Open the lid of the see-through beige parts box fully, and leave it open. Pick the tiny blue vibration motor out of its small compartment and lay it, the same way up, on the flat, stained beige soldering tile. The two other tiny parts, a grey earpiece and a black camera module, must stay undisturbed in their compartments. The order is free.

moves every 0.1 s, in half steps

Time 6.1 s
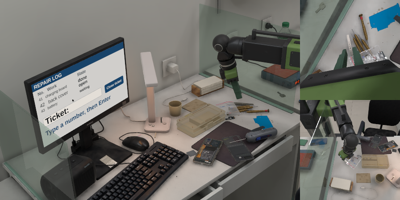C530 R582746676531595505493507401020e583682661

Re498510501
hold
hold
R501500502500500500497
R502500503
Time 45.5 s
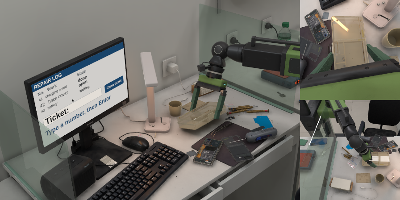C530 R540746642472588462425505566107e582687656

hold
hold
hold
hold
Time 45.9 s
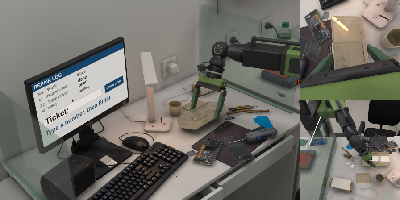C530 R540746642472588462425505566107e582687656

hold
hold
hold
R500504500503500498500
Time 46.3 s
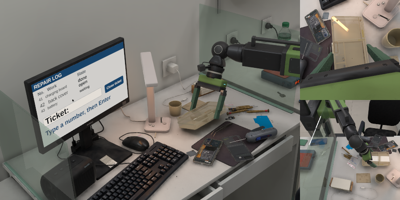C530 R540746642472588462425505566107e582687656

R500508500506500494500
R500512500507500488500
R500512500504500485500
R499506503497500481500
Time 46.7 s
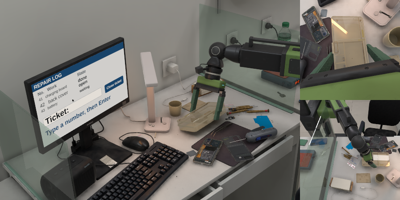C530 R540748642477590464426508566107e579687655

R498498504487502480500
R498490504480502477500
R496486505478504474500
R497486507479502468500
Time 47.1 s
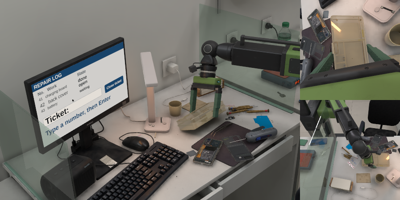C530 R540746642488589455429523566107e572687660

R496484508481500465500
R496484508484498462500
R496484508489494462500
R496488508494492466500
